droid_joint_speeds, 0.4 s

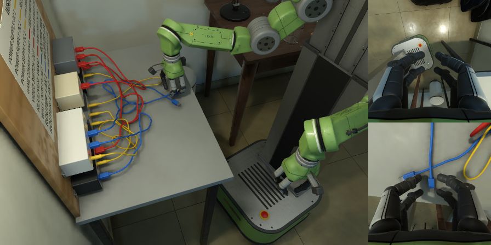R joints 29 -43 75 69 136 125 -160, 353 -349 36, 0 0 -100, -6 -100 0, 29, tips 18 -23 147, 18 23 147, -18 23 147, -18 -22 146. L joints 0 -59 59 105 132 132 -70, 278 198 51, 0 -1 -100, 94 -35 1, 20, tips 18 18 147, 18 -18 147, -18 -18 147, -18 18 147. Torso joints 706. Base. Camera 759 363 841, -34 -53 -78, -84 54 0

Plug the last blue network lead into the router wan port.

[0.06, 0.01, -0.13, 0.00, 0.11, -0.18, -0.05, 0.76, 0.000, 0.000, 0.000, 0.000, 0.000, 0.000, 0.000, 0.000, 0.000, 0.000, 0.000, 0.000, 0.00, 0.00, 0.00, 0.00, 0.00, 0.00, 0.00, 0.84, 0.000, 0.000, 0.000, 0.000, 0.000, 0.000, 0.000, 0.000, 0.000, 0.000, 0.000, 0.000, 0.000, 0.000, 0.000, 0.000]
